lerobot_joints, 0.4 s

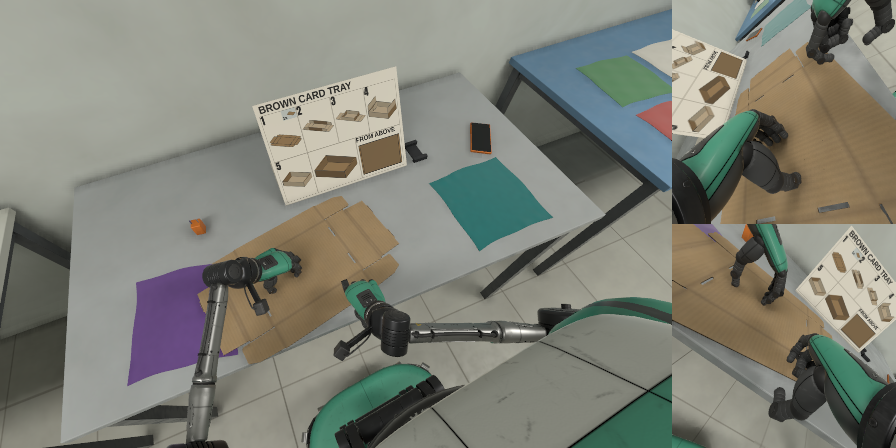R joints 12 30 -59 124 -16 -82 64, 353 -38 823, 9 -1 -100, 100 0 9, 28, tips 17 18 106, 16 76 108, 6 44 74, -10 40 66, -21 39 60. L joints 33 26 -35 82 65 -70 -52, 500 94 817, 0 -1 -100, -26 96 -1, 57, tips 15 -8 124, 21 -79 125, 4 -80 125, -12 -81 122, -28 -83 109. Torso joints 313. Base. Camera 159 80 1601, 47 -20 -86, -45 -89 -4
{"right_j1.pos": 11.9, "right_j2.pos": 30.3, "right_j3.pos": -59.1, "right_j4.pos": 123.9, "right_j5.pos": -15.9, "right_j6.pos": -82.3, "right_j7.pos": 64.3, "right_grip.pos": 29, "right_thumb_x.pos": 16.6, "right_thumb_y.pos": 17.5, "right_thumb_z.pos": 106.3, "right_index_x.pos": 16.1, "right_index_y.pos": 76.2, "right_index_z.pos": 107.7, "right_middle_x.pos": 6.2, "right_middle_y.pos": 43.9, "right_middle_z.pos": 74.4, "right_ring_x.pos": -10.4, "right_ring_y.pos": 39.9, "right_ring_z.pos": 66.2, "right_little_x.pos": -21.3, "right_little_y.pos": 39.3, "right_little_z.pos": 59.7, "left_j1.pos": 32.9, "left_j2.pos": 25.5, "left_j3.pos": -34.7, "left_j4.pos": 82.1, "left_j5.pos": 64.8, "left_j6.pos": -70.0, "left_j7.pos": -51.8, "left_grip.pos": 59, "left_thumb_x.pos": 14.7, "left_thumb_y.pos": -8.0, "left_thumb_z.pos": 124.0, "left_index_x.pos": 20.7, "left_index_y.pos": -79.0, "left_index_z.pos": 125.2, "left_middle_x.pos": 3.7, "left_middle_y.pos": -80.2, "left_middle_z.pos": 124.9, "left_ring_x.pos": -12.4, "left_ring_y.pos": -81.3, "left_ring_z.pos": 121.6, "left_little_x.pos": -27.6, "left_little_y.pos": -82.6, "left_little_z.pos": 109.5, "t1.pos": 313.3, "forward.pos": 0.0, "left.pos": 0.0, "turn_left.pos": 0.0}

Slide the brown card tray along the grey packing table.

{"right_j1.pos": 12.3, "right_j2.pos": 29.8, "right_j3.pos": -58.8, "right_j4.pos": 122.9, "right_j5.pos": -15.2, "right_j6.pos": -81.7, "right_j7.pos": 64.2, "right_grip.pos": 29, "right_thumb_x.pos": 15.9, "right_thumb_y.pos": 17.8, "right_thumb_z.pos": 106.4, "right_index_x.pos": 15.9, "right_index_y.pos": 76.3, "right_index_z.pos": 107.8, "right_middle_x.pos": 6.2, "right_middle_y.pos": 44.0, "right_middle_z.pos": 74.4, "right_ring_x.pos": -10.5, "right_ring_y.pos": 39.9, "right_ring_z.pos": 66.3, "right_little_x.pos": -21.5, "right_little_y.pos": 38.9, "right_little_z.pos": 59.7, "left_j1.pos": 33.3, "left_j2.pos": 24.7, "left_j3.pos": -35.0, "left_j4.pos": 79.6, "left_j5.pos": 65.2, "left_j6.pos": -69.7, "left_j7.pos": -53.2, "left_grip.pos": 46, "left_thumb_x.pos": 15.3, "left_thumb_y.pos": -13.5, "left_thumb_z.pos": 125.1, "left_index_x.pos": 20.7, "left_index_y.pos": -79.8, "left_index_z.pos": 125.2, "left_middle_x.pos": 3.7, "left_middle_y.pos": -80.5, "left_middle_z.pos": 125.0, "left_ring_x.pos": -12.5, "left_ring_y.pos": -81.2, "left_ring_z.pos": 121.6, "left_little_x.pos": -27.4, "left_little_y.pos": -82.6, "left_little_z.pos": 109.7, "t1.pos": 313.1, "forward.pos": -53.7, "left.pos": -8.5, "turn_left.pos": -6.3}
